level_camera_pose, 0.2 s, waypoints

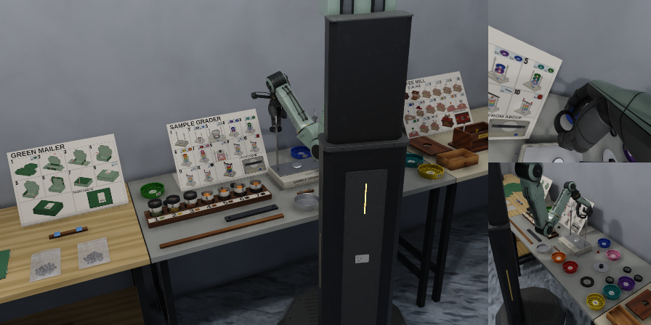R 94 740 1935, 0 100 -4, 12 4 99, 47, tips 19 22 149, 31 88 150, 8 88 149, -13 51 68. Base. Camera 957, -3 42 91, 100 6 0
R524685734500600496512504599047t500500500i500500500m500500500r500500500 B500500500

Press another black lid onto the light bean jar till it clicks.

R512686726499600494511506599032t501516498i499492499m500493498r500499500
